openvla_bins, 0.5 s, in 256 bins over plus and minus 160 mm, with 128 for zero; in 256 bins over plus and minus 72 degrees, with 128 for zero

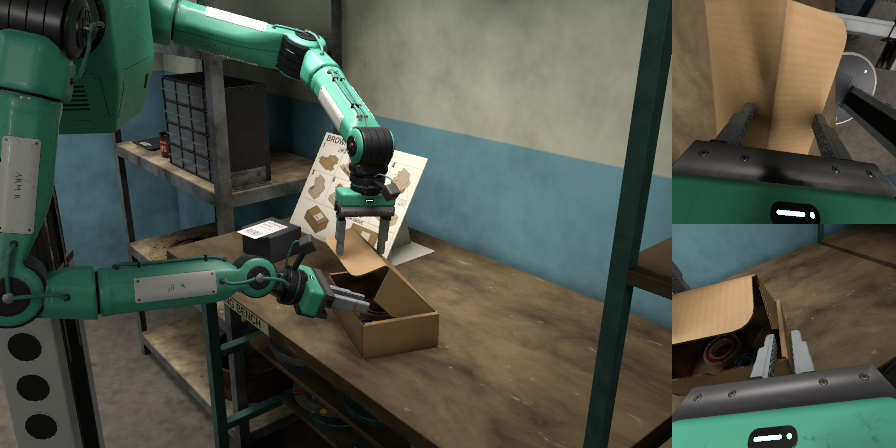R 43 145 1170, 89 27 36, 25 36 -90, 20. L 49 48 1279, -8 94 32, -96 1 -28, 75. Base. Camera 669, -1 -94 -35

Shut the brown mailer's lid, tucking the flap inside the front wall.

148 135 115 102 77 123 86 129 129 127 128 128 128 174 128 128 128
